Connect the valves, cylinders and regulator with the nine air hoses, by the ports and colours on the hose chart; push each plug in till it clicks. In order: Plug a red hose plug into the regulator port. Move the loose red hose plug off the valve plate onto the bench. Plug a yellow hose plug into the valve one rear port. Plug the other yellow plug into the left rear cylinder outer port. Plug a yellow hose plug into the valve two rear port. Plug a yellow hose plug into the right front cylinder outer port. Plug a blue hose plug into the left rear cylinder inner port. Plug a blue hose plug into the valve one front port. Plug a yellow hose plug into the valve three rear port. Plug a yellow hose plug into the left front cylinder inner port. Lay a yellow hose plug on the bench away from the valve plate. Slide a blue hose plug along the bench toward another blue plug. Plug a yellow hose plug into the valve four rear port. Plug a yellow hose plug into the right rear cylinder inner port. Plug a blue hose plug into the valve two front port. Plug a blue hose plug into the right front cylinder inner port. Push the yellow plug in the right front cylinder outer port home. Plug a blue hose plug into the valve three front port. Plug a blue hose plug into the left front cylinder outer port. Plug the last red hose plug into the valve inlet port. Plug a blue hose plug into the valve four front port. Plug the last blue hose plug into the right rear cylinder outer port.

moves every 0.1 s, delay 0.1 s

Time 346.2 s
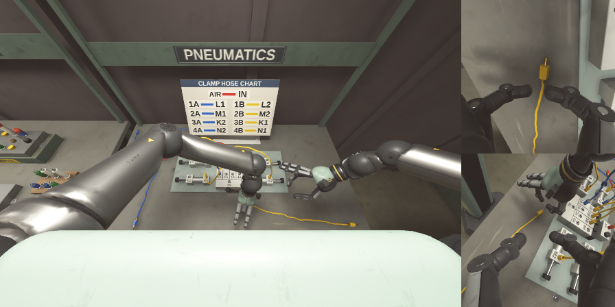C557 R564647301428568487452465580030t500475645i523601631m500523647r477603629e645556253 L519689300499600494523507597014t500517629i523397629m500485630r477397629e455586314 E500557

hold
L500499500
R500500499 L499499500
hold
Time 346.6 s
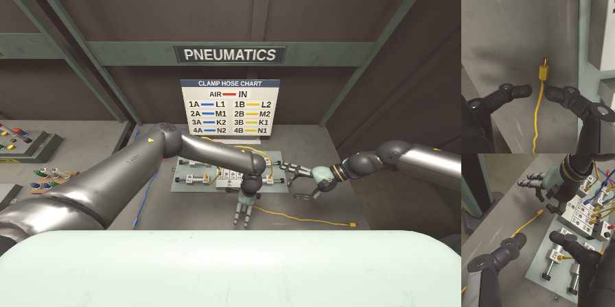C557 R564648301428568487452465580030t500475645i523601631m500523647r477603629e646556253 L519689300499600494523506597014t500517629i523397629m500485630r477397629e455586314 E500557

L498499499
hold
hold
L493517503
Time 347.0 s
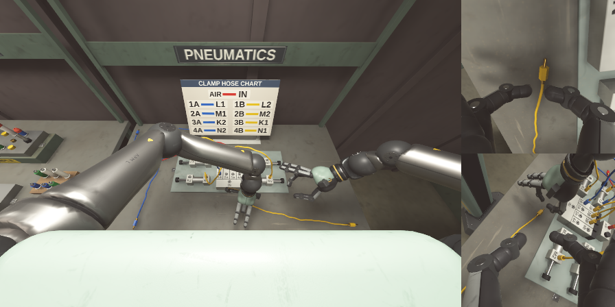C557 R564648301428568487452465580030t500475645i523601631m500523647r477603629e646556253 L519689300499600494523506597014t500517629i523397629m500485630r477397629e455585314 E500557

L487533506
L488530505
L493519502500499500500
L497513500
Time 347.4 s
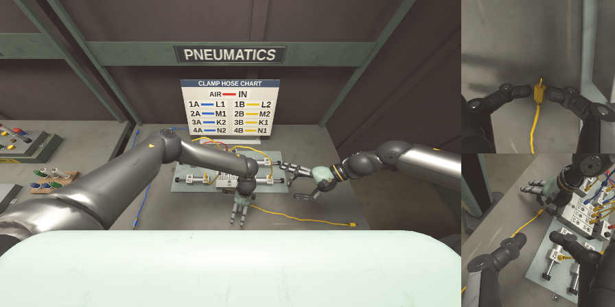C557 R564648301428568487452465580030t500475645i523601631m500523647r477603629e646556253 L515700302499600494523507597014t500517629i523397629m500485630r477397629e453590312 E500557

L500512498
L500507499
hold
hold
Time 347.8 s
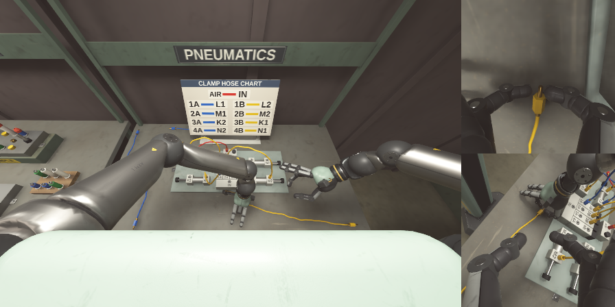C557 R564648301428568487452465580030t500475645i523601631m500523647r477603629e645556253 L515704302498600494522507597014t500517629i523397629m500485630r477397629e454593310 E500557

hold
Lt500497500m500503500
Lt500495500m500504500
Lm500505500
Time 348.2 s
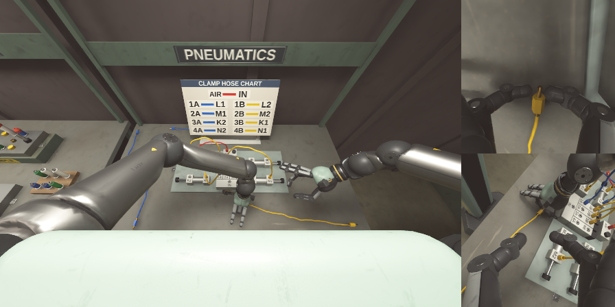C557 R564648301428568487452465580030t500475645i523601631m500523647r477603629e646556253 L515704302498600494522507597012t500516629i523397629m500486630r477397629e454593310 E500557

Lt500496500m500505500
Lt500496500m500505500
Lm500505500
Lt500499500m500502500
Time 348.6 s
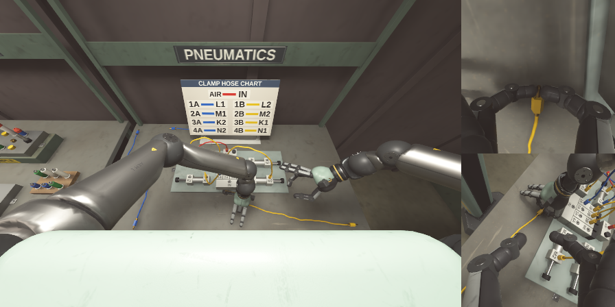C557 R564648301428568487452465580030t500475645i523601631m500523647r477603629e646556253 L515704302498600494522506597002t500511629i523397629m500492631r477397629e454593310 E500557

L499500499t500495496i500503502m500510493r500503502
Lt500488491i500506505m500520484r500506505
Lt500483486i500506505m500527476r500506505
R491501498 L499493498t500484488i500506505m500525479r500506505
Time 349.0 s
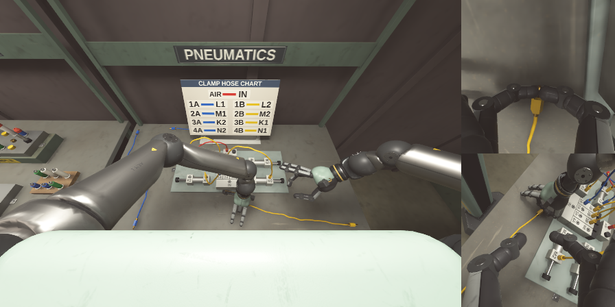C557 R564648301428568487452465580030t500475645i523601631m500523647r477603629e646556253 L515704302499600494522506597000t500510628i523401632m500494629r477401632e454593310 E500557

R476504495 L499482498501500500500t500483488i500506505m500527478r500506505
R465505493 L499472493502497498500i500507505r500507505
R462505493e495506520 L498467485502493495500i500507504r500507504
R462506493 L498464476503488491500i500507504r500507504
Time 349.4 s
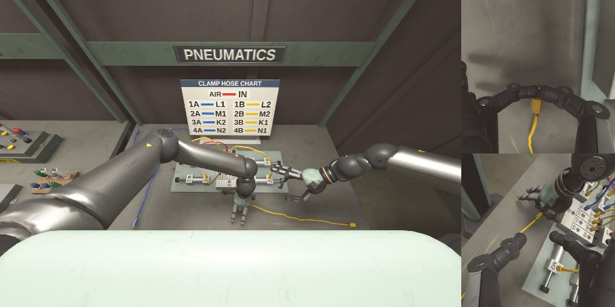C557 R553650299428568487452465580030t500475645i523601631m500523647r477603629e644558256 L515695300501600495519504598000t500510628i523409638m500494630r477409638e451590312 E500557

R463506493 L498461467505483488500i500507504m500527477r500507504
R463506492 L499460465505480485500i500507504r500507504
R463505493 L500461470504478482500i500507504r500507504e466501497
R463506494 L500471490502477481500i500506503
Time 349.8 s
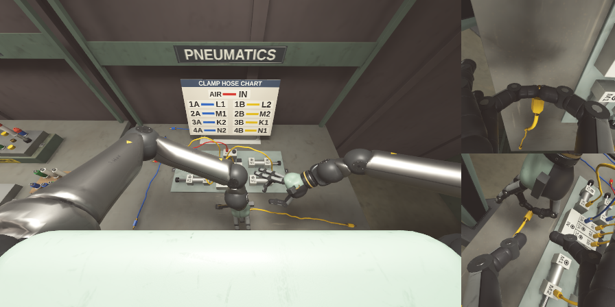C557 R536653296428568487452465581030t500475645i523601631m500523647r477603629e640563269 L516676287523597507488496599000t500510628i523418643m500494630r477418643e434589313 E500557

R464506493 L501485521501478482500
R471504495 L500495532501484486500
R485502498 L498499520501492492500
hold
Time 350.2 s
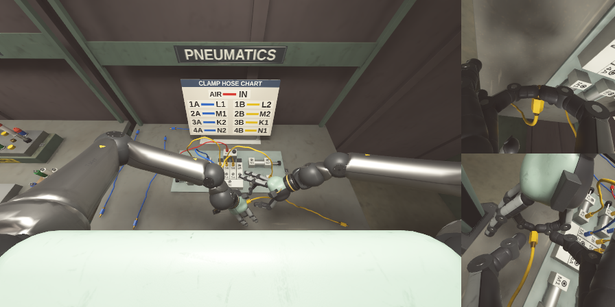C557 R525655294428568487452465581030t500475645i523601631m500523647r477603629e637568275 L516672295538591515465499594000t500510628i523421645m500494630r477421645e420590309 E500557

hold
hold
hold
hold
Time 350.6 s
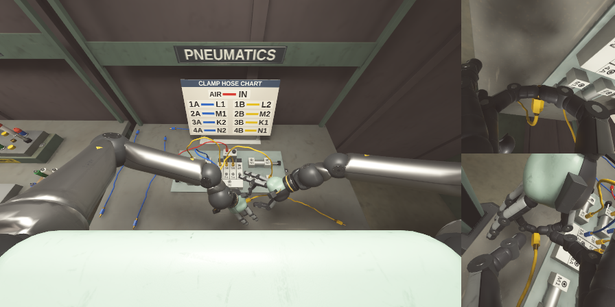C557 R525655294428568487452465581030t500475645i523601631m500523647r477603629e636568276 L516672296539591516464499593000t500510628i523421645m500494630r477421645e417590308 E500557

hold
R498499499
hold
hold
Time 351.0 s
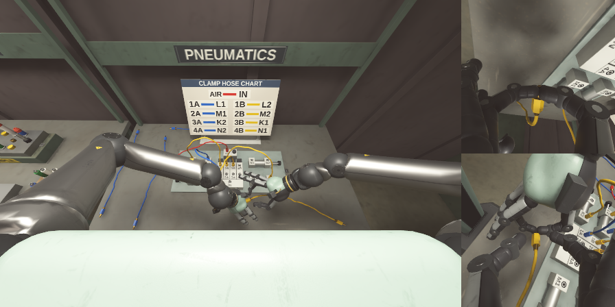C557 R525655294428568487452465581030t500475645i523601631m500523647r477603629e637568275 L516672296539591516464499593000t500510628i523421645m500494630r477421645e417590308 E500557

hold
R498508502488506497500e492502514
R496516504476512494500
R495519506473513493500 L499499500
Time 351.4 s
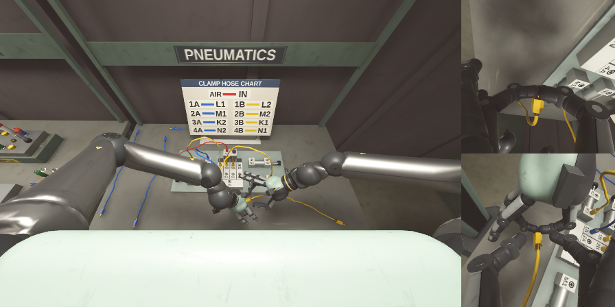C557 R524658295429569483457477587030t500475645i523601631m500523647r477603629e635569278 L516672296539591516465499593000t500510628i523421645m500494630r477421645e417590308 E500557

R495519505473513492500
R496519504473514491500
R496518503474513490500
R497510502485508494500
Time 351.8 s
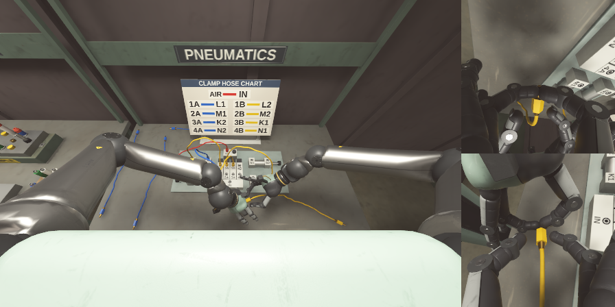C557 R523667297433568469475519595030t500475645i523601631m500523647r477603629e627574287 L517672296539591516465499593000t500510628i523422645m500494630r477421645e418590308 E500557

R498502500495503498500
hold
hold
hold
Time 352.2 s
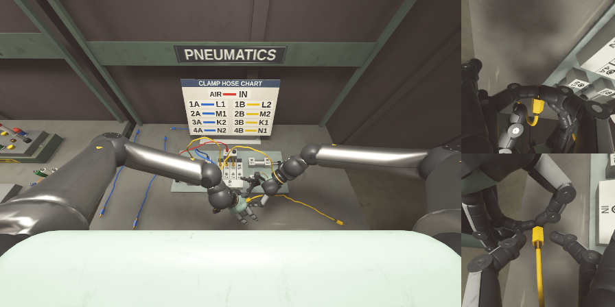C557 R523668297434567466481529594030t500475645i523601631m500523647r477603629e624576290 L517672295539591516465499593000t500510628i523421645m500494630r477421645e418590308 E500557

hold
Rt500504500i500502498m500496500
Rt500507500m500493500
Rt500510500m500490500
Rt500504499i500502498m500495498
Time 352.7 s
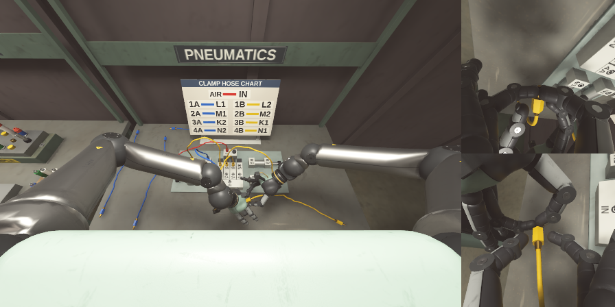C557 R523668297434567466481529594022t500479645i523601631m500519647r477603629e624576289 L517672296539591516465499593000t500510628i523421645m500494630r477421645e418590308 E500557

Rt500514495i500499500m500479491r500496504
Rt500502500i500502498m500498500r500500501 Li500501500m500527476r500501500
Rt500502500m500498500
Rt500514494i500502498m500480490r500499501
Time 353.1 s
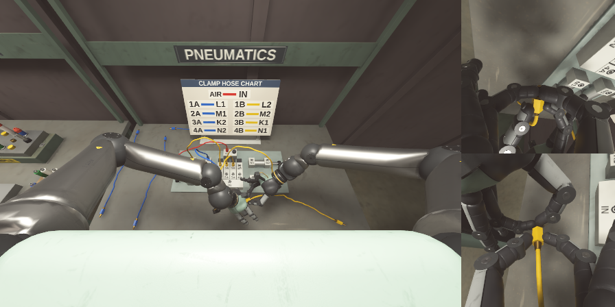C557 R523668297434567466481529594012t500484644i523598633m500513646r477602630e624576290 L516672295539591516465499594000t500510628i523422645m500494630r477422645e418590308 E500557

Rt500526486i500499501m500463476r500496504
Rt500530482i500496504m500458469r500493506
Ri500495504r500492506
Rt500529483i500494504m500458470r500493505
Ri500494504r500494504
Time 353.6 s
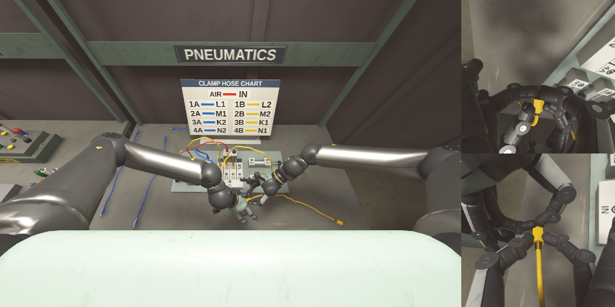C557 R522668297434567466481529594008t500486643i523594636m500512645r477595635e624576289 L517672296539591516464499593000t500510628i523423645m500494630r477422645e418590308 E500557

Rr500493504
Ri500495503r500493504
Ri500495503r500493504 Lt500491495m500516489
Rr500494503 Lt500501500m500501500
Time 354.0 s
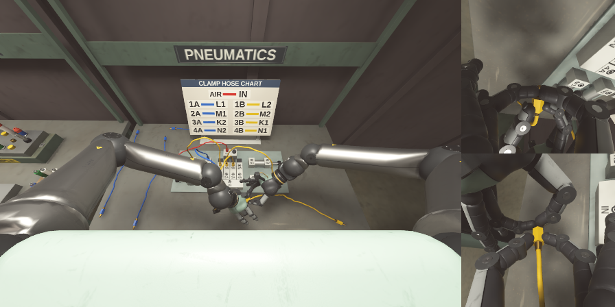C557 R522668297434567466481529594008t500486643i523588640m500512645r477587641e624576289 L517672296539591516464499593000t500510628i523423645m500494630r477422645e418590308 E500557

Ri500496502r500495503 Lm500500501
Lm500499500
Ri500497501r500497501 Lt500501500
Ri500497501r500499500 Lt500502500i500498499m500498500r500498499
